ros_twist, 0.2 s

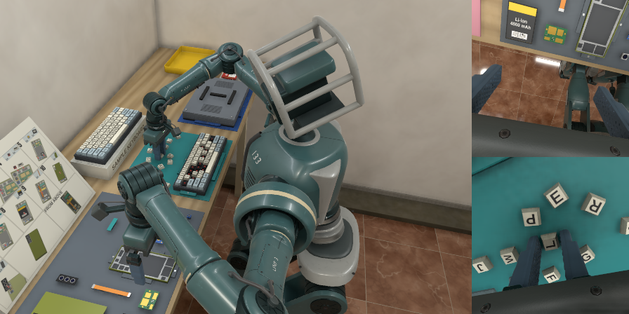R 495 -192 12, 0 0 -100, 14 99 0, 24. L 289 344 205, 0 0 -100, 0 -100 0, 110. Base. Camera 35 795 887, 14 -76 -64, -97 -22 4

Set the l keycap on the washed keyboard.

right_twist: {linear: {x: 0.001, y: 0.001, z: -0.002}, angular: {x: 0.00, y: 0.00, z: 0.00}}
right_gripper: {position: 0.015}
left_twist: {linear: {x: 0.000, y: 0.000, z: 0.000}, angular: {x: 0.00, y: 0.00, z: 0.00}}
left_gripper: {position: 0.110}
cmd_vel: {linear: {x: 0.000, y: 0.000}, angular: {z: 0.00}}
